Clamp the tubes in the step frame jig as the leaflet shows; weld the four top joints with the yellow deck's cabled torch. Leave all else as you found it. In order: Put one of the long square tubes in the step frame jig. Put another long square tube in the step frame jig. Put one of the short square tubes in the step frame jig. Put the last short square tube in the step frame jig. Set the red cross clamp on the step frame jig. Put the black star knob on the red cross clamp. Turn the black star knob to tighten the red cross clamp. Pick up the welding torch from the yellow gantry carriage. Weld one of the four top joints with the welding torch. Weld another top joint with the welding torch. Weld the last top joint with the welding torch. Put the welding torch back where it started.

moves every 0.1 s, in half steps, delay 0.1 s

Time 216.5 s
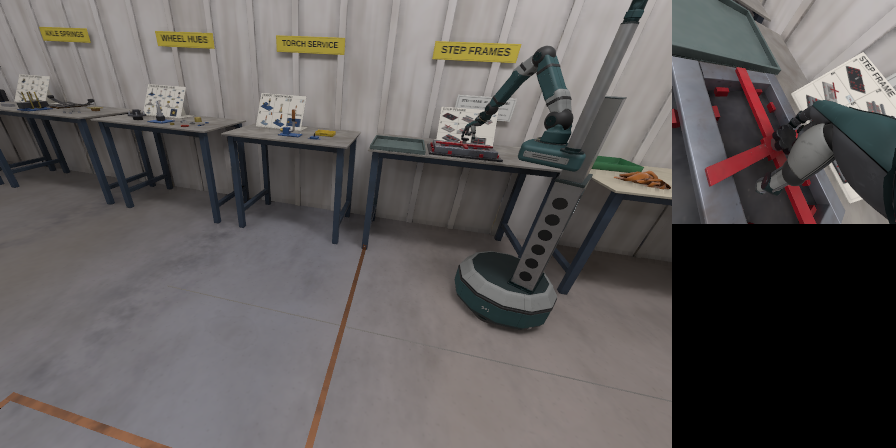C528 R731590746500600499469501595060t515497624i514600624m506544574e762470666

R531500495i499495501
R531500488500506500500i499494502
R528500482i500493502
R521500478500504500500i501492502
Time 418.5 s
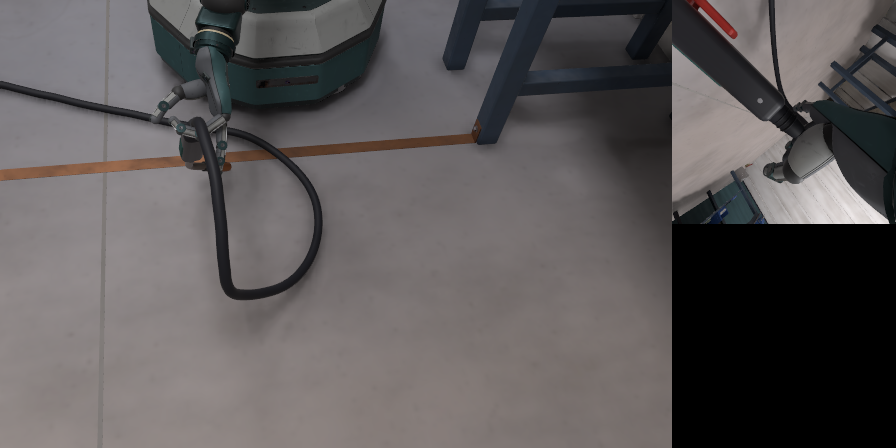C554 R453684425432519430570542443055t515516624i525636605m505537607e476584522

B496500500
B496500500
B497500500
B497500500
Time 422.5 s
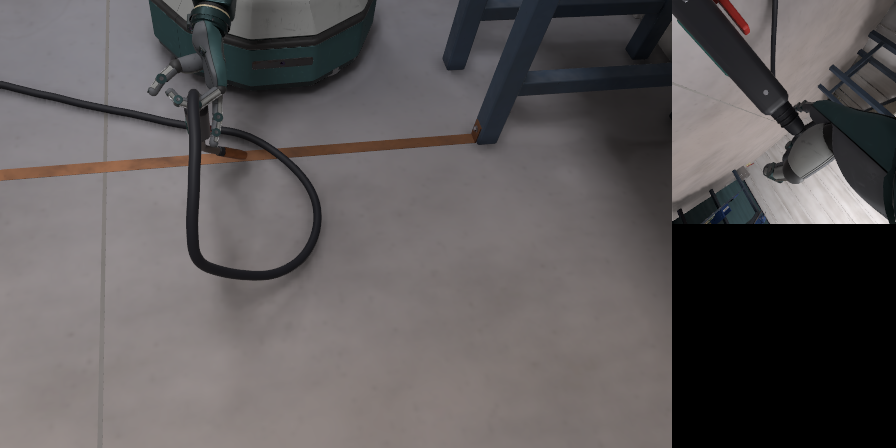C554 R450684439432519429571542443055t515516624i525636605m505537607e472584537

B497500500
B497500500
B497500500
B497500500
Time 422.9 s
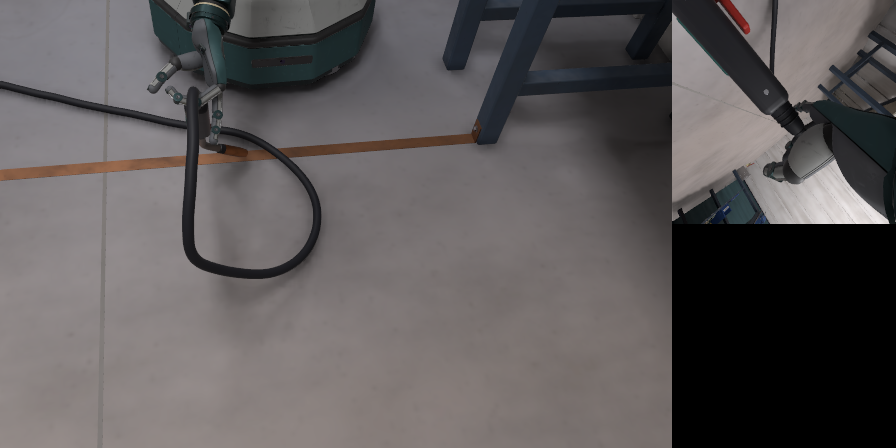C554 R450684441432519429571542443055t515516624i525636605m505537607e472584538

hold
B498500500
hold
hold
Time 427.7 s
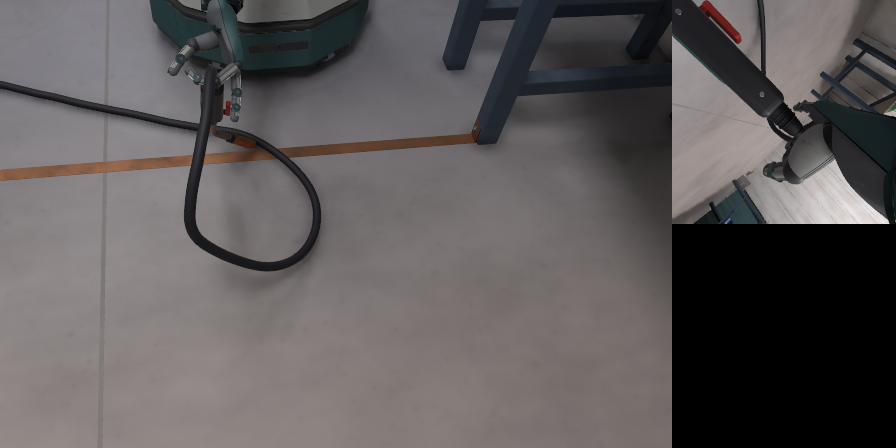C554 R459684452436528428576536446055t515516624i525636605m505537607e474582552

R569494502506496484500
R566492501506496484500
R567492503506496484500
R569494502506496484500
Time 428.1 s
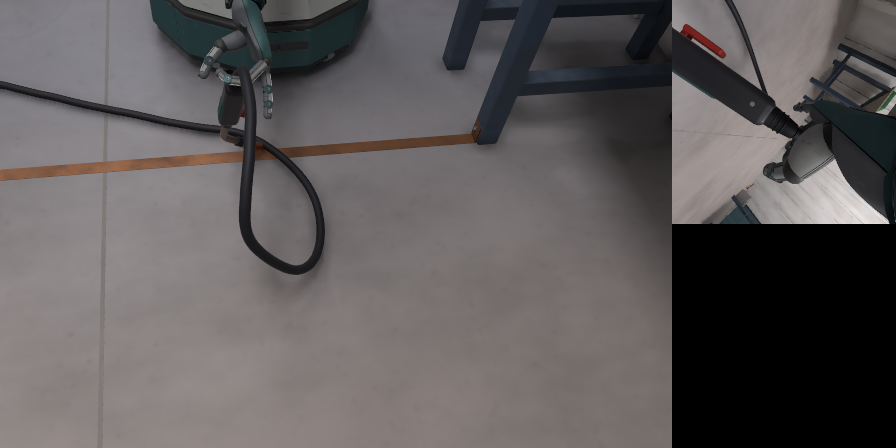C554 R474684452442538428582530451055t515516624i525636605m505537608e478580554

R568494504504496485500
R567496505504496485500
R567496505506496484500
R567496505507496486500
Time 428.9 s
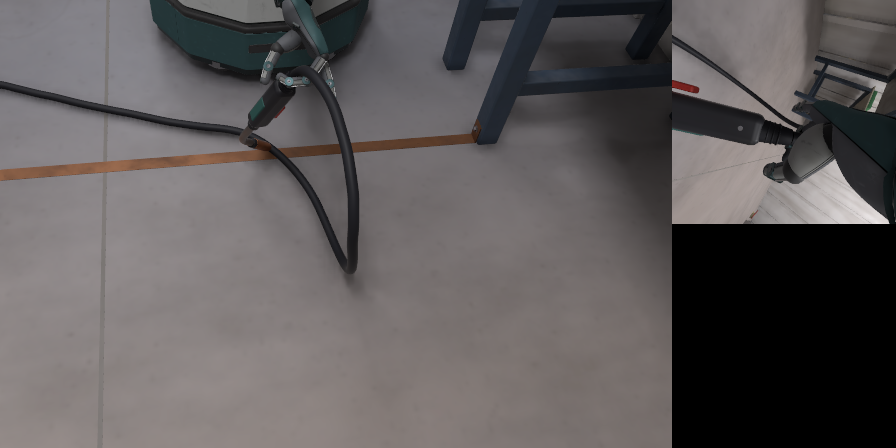C554 R497685454454551428588518456056t515516624i525636605m505537609e486580556

R562498509505498487500
R556496508507498488500
R538496506
R517496503502500496500
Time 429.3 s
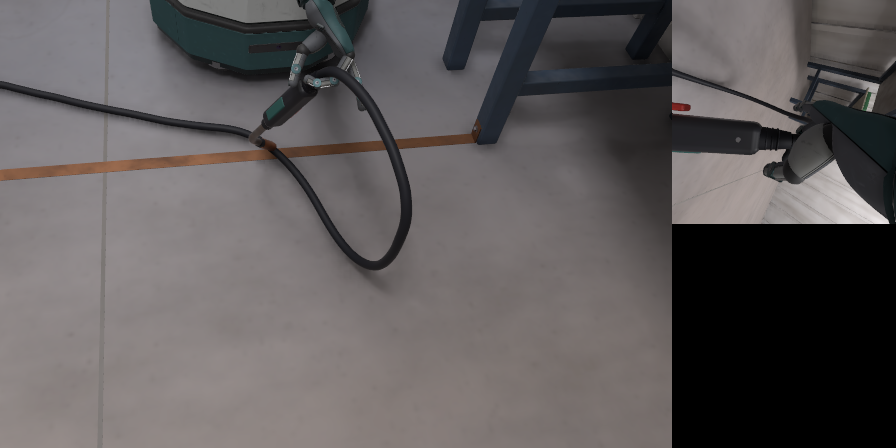C554 R507685455458557429590514458056t515516624i525636605m505537609e489580556

hold
R505496504
hold
hold
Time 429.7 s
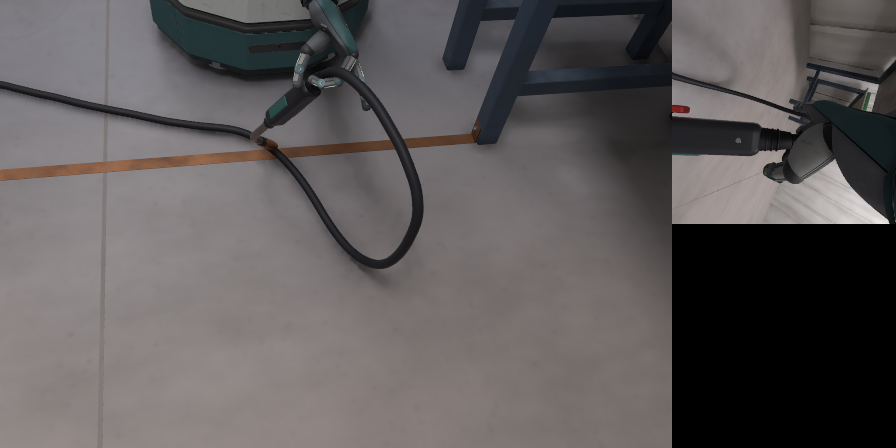C554 R508685455458557429590514459056t515516624i525636605m505537609e489580556

hold
hold
hold
R514496488499496503500
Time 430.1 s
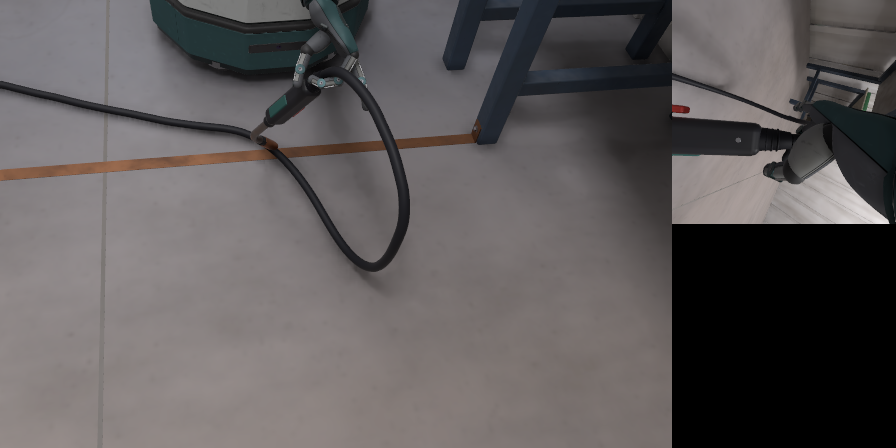C554 R508686455458557429590514459056t515516624i525636605m505537609e489580556

R524496471501492509500
R533494463502488511500
R537490465501488509500
R539490469501488509500
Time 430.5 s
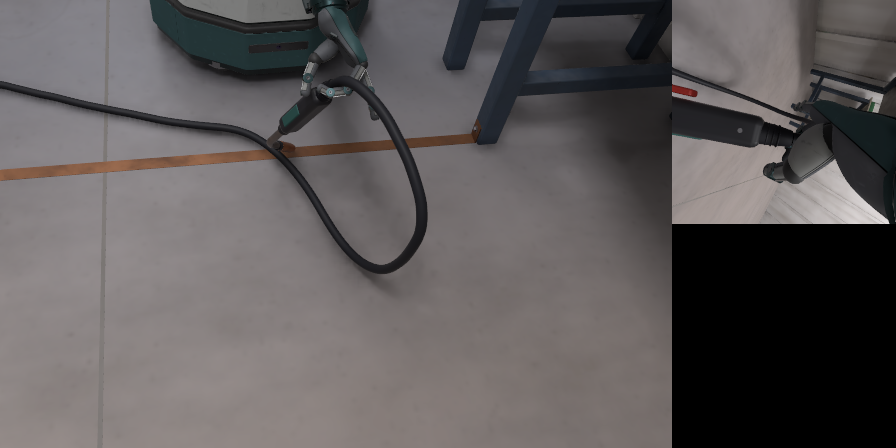C554 R514685447460554426591522466055t515516624i525636605m505537608e491583552

R539490469500488510500
R541490467500488510500
R542490466501488509500
R541490467501488509500
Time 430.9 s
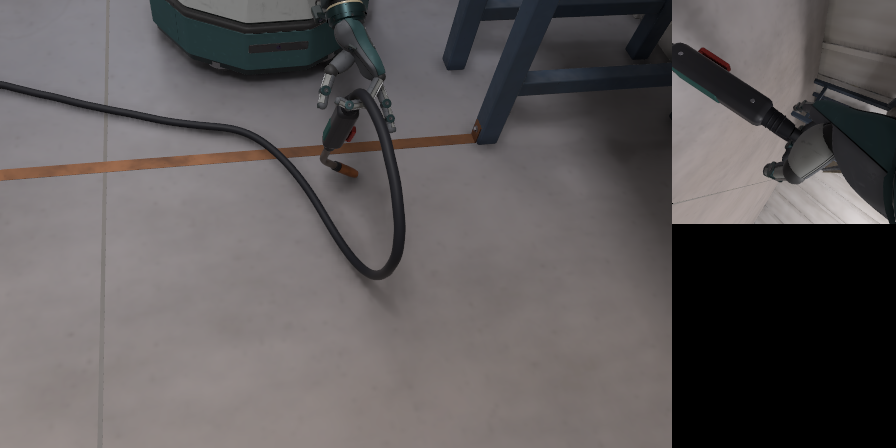C554 R520684440461551423592529473056t515516624i525636605m505537608e494587549

R541490467501488509500
R542492469501488509500
R542492469501488509500
R541490467498488508500
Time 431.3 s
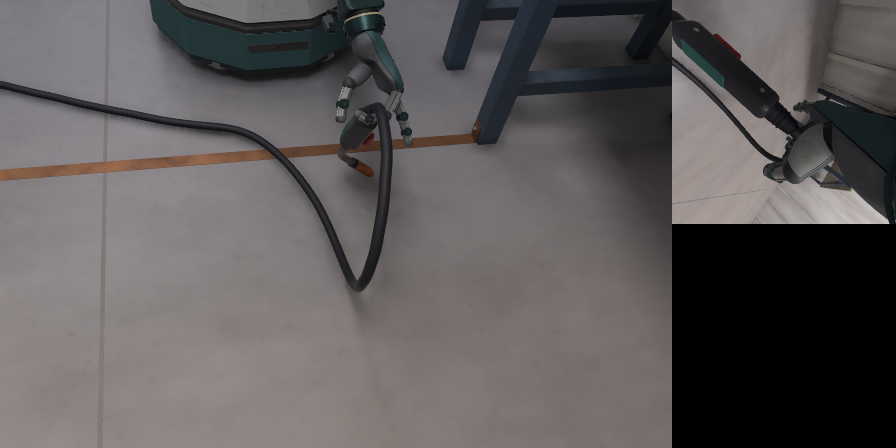C554 R528684432464548420591538482055t515516624i525636605m505537608e497592545

R541490467498488508500
R540492470501490509500
R538490474500490507500
R526492485
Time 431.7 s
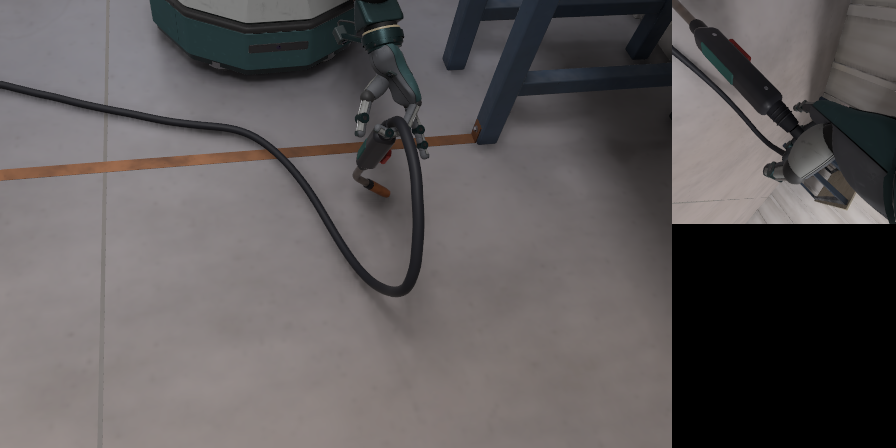C554 R534683425467546417589543488056t515516624i525636605m505537608e500597541

R513494498500498500500
hold
hold
hold
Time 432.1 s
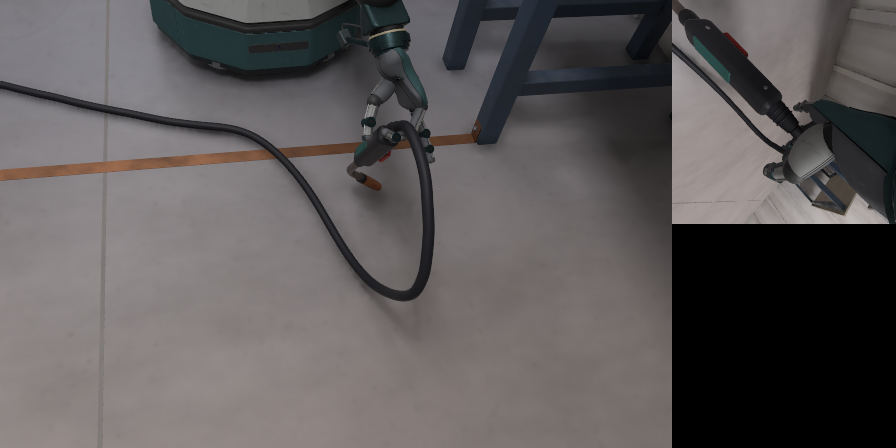C554 R535683425467545417589544489056t515516624i525636605m505537608e501598540

hold
hold
hold
hold
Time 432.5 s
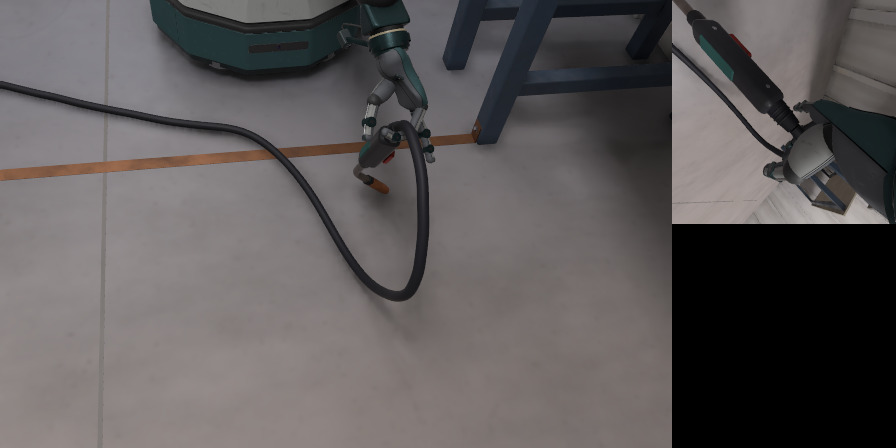C554 R535683425467545417589544489056t515516624i525636605m505537608e501598540

hold
hold
hold
hold
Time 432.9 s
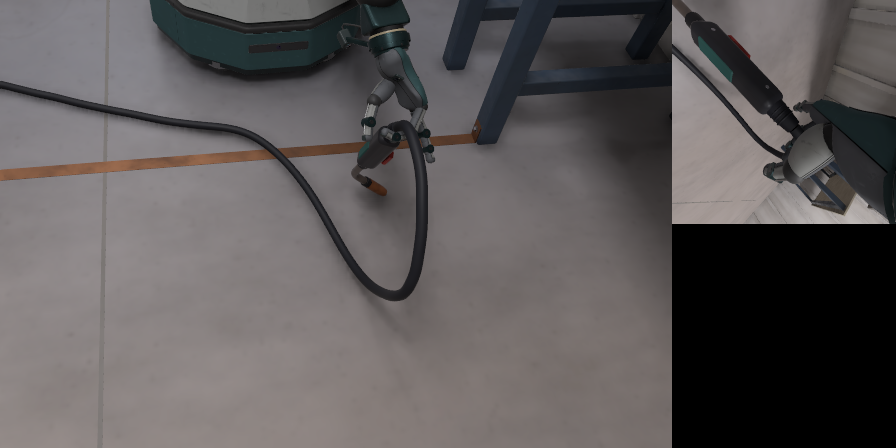C554 R535683425467545417589544489056t515516624i525636605m505537608e501598540

hold
hold
hold
hold
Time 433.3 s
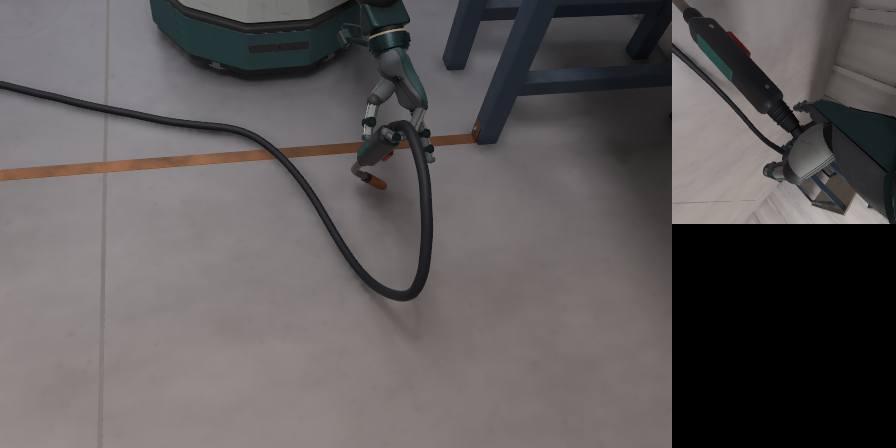C554 R535683425467545417589544489056t515516624i525636605m505537608e501598540

hold
hold
R505494507499500498500
R505496511
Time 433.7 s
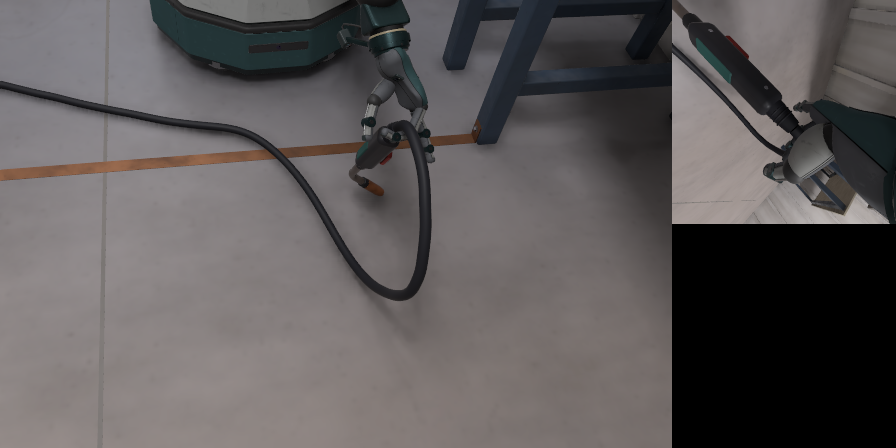C554 R535683425468545417589544489056t515516624i525636605m505537608e501598540

R505496514496500498500
R504496517495500496500
R506494515495500496500
R507494514496498498500
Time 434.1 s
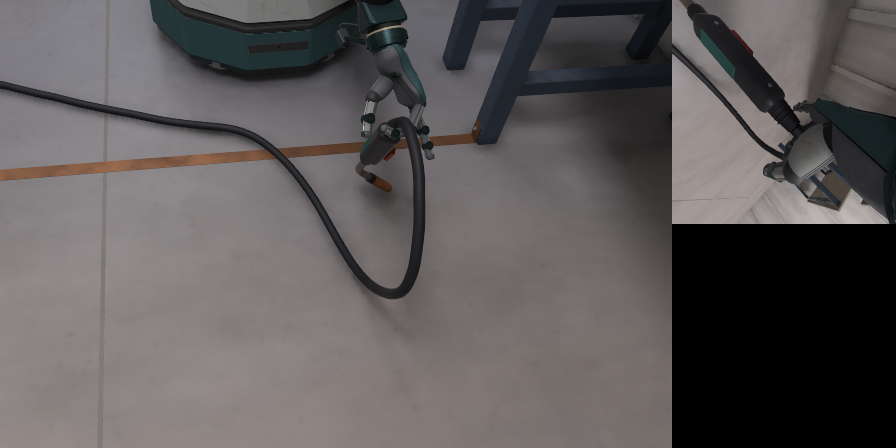C554 R535683427469542415590542487056t515516624i525636605m505537608e500596542

R507494514
R508494516498500497500
R508494516498500497500
R508496516498500497500
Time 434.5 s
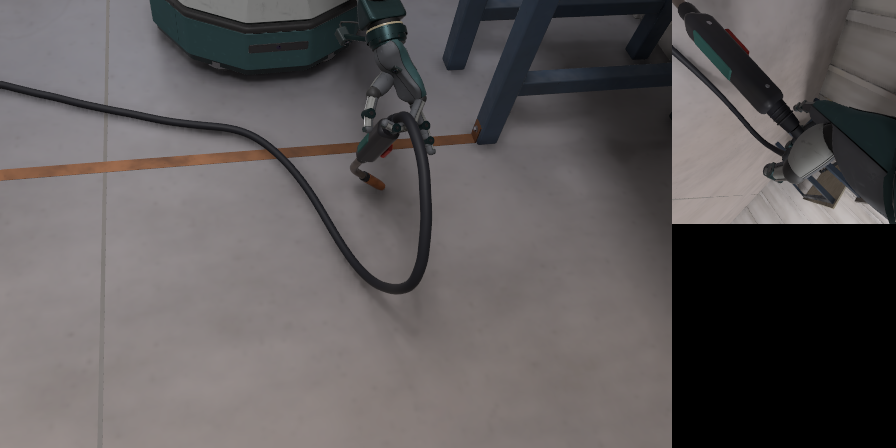C554 R536682429470540414590541487056t515516624i525636605m505537608e500595543

R507494514498500497500
R506494515498500497500
R507494517498500497500
R508496516498500497500
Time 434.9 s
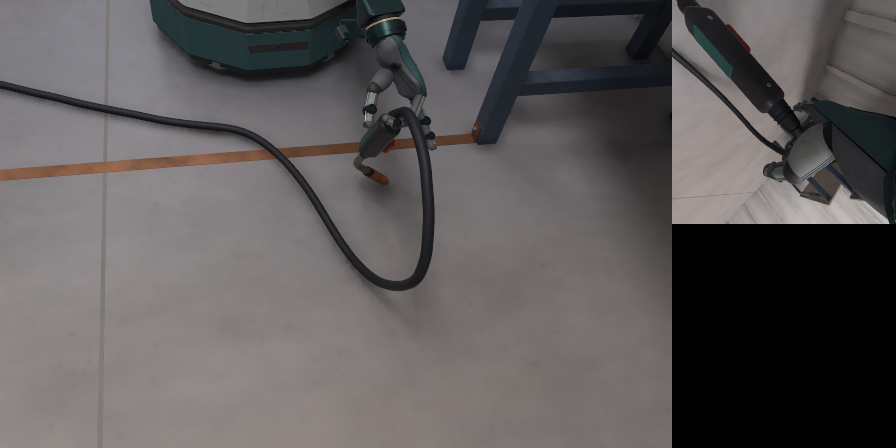C554 R536682432471538412591539487056t515516624i525636605m505537608e500593545

R507496514498500497500
R507498514498500497500
R506496515
R506496515499500496500
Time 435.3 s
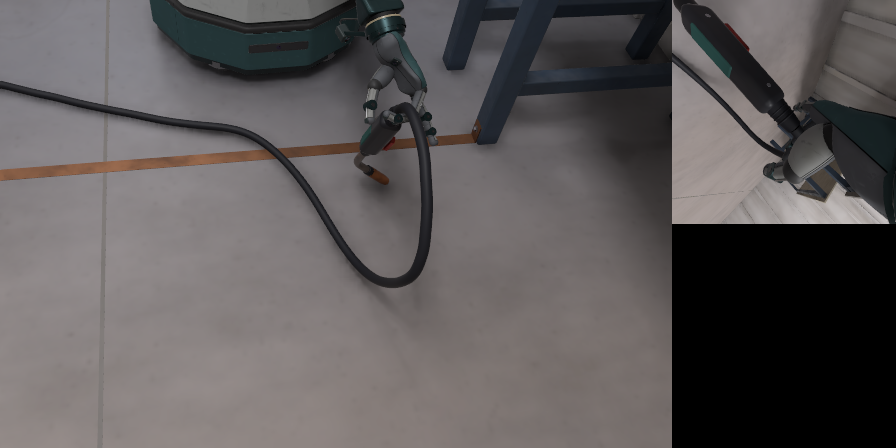C554 R537683434472537412592538486056t515516624i525636605m505537608e501592546

R507496514
R507500514499500496500
R507500514
R507500514
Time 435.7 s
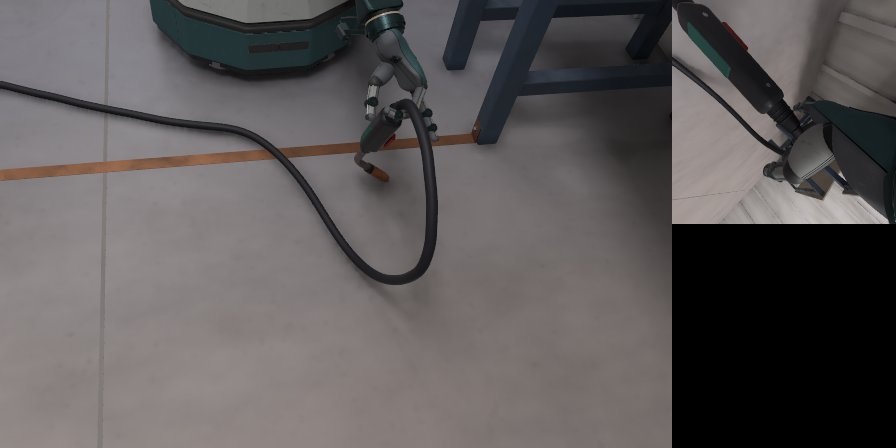C554 R537683437472537411592536486056t515516624i525636605m505537608e501591546

R506500513499500498500
R505502511
R505504511501500497500
R506506513
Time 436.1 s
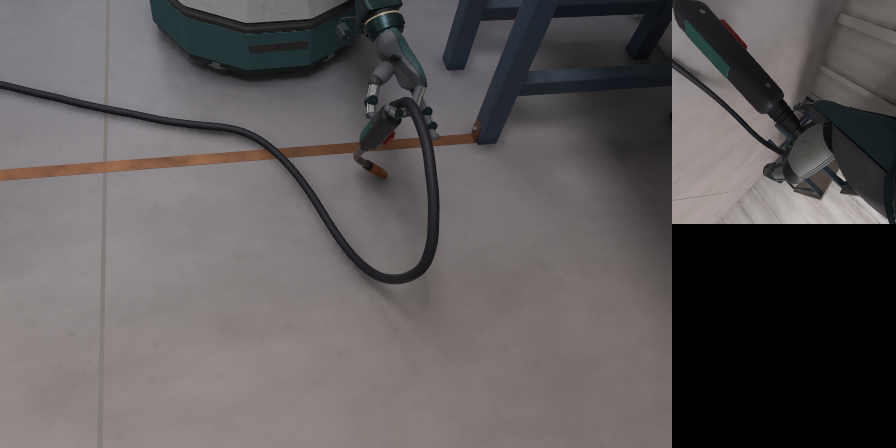C554 R538684438473536411593535486055t515516624i525636605m505537608e501591547

R506510513
R505512511502500499500
R502516511
R502516511
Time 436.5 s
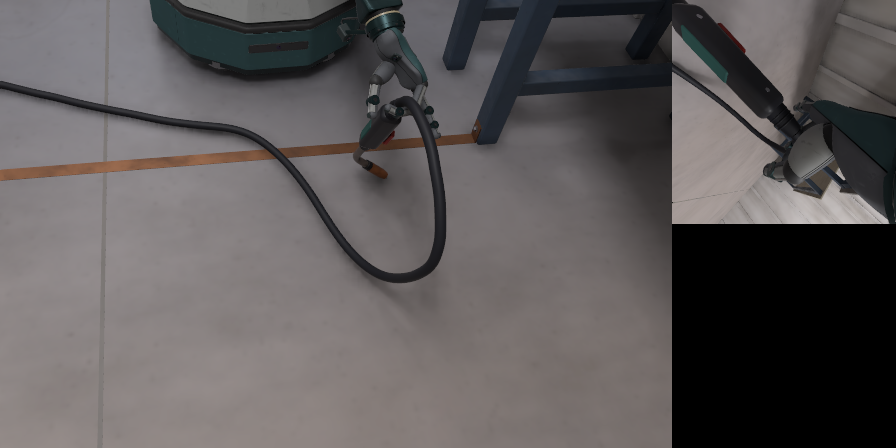C554 R538685440473536411593534486055t515516624i525636605m505536607e501591547

R502518511
R502516511
R501516512503500501500
R501516512
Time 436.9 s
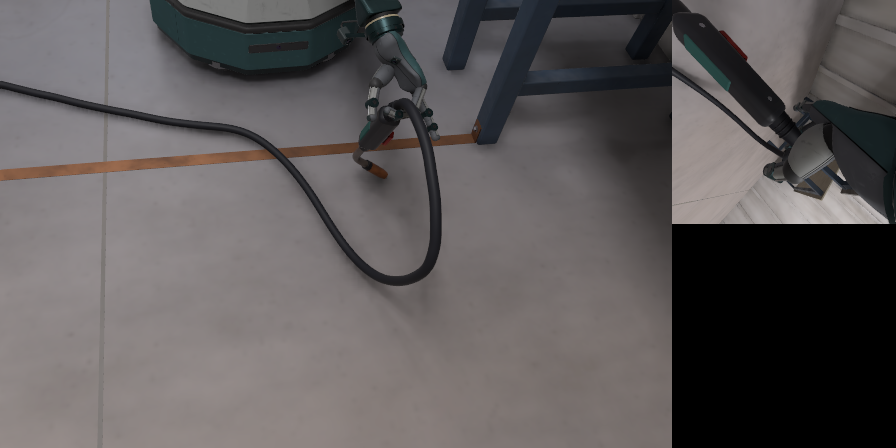C554 R539688441473537411593533486055t515516624i525636605m505536607e502592546

R502516511
R501514509m500497497
hold
hold
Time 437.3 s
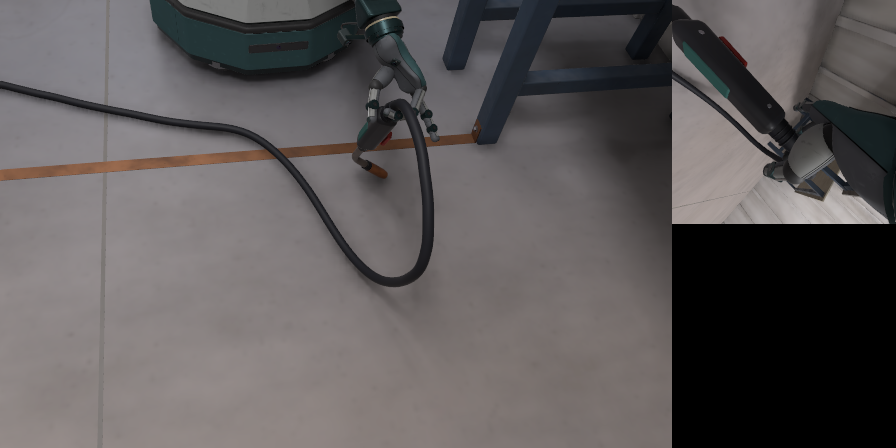C554 R539689441473537411593533486054t515516624i525636605m505534606e502593546

Rm500499498
hold
hold
R500504507500500500500
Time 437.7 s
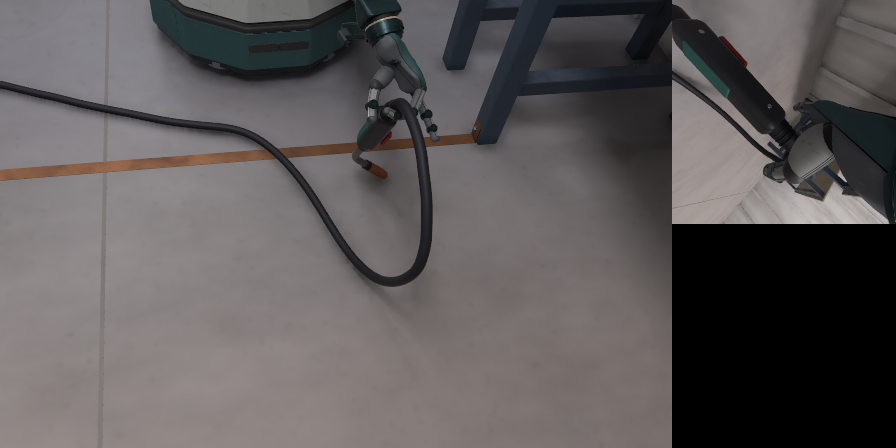C554 R539689441473537411593533486054t515516624i525636605m505534606e502593546

R502500511
R503498512500498500500
R503496512
R503498512499498498500
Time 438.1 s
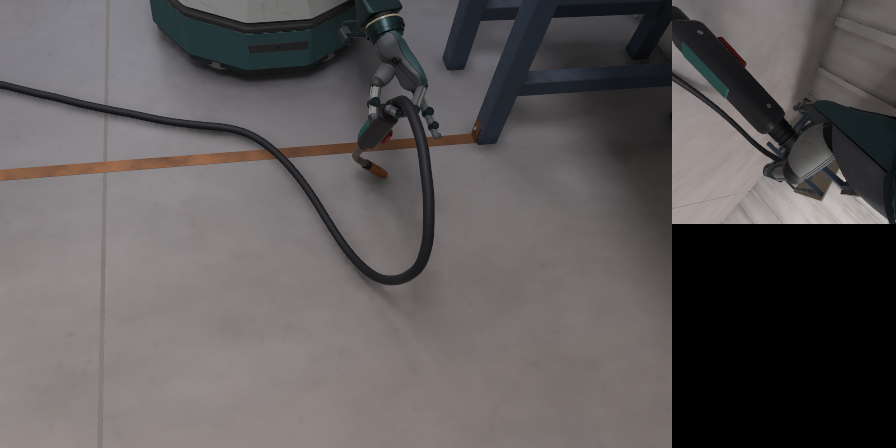C554 R540688443474537411593533487055t515516624i525636605m505535606e502592547

R503498515
R503498515
R503500515500498500500
R503500515
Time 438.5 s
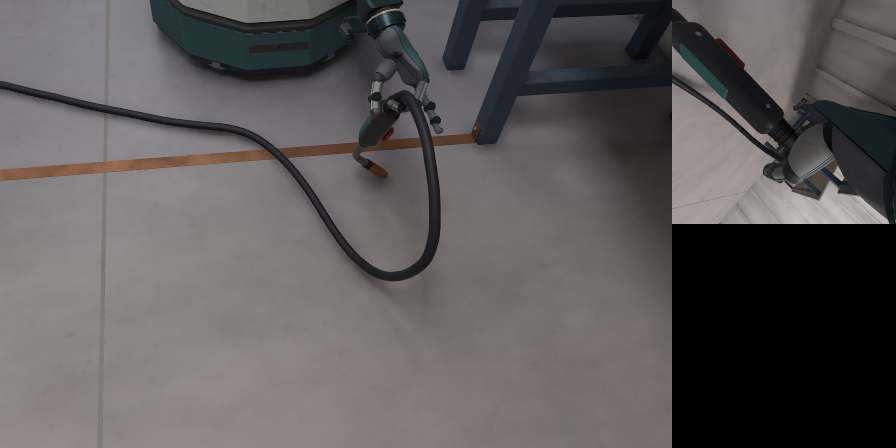C554 R540687445475536410594532487055t515516624i525636605m505535606e502590548

R504500517
R504502517499498498500
R504504517
R503504515
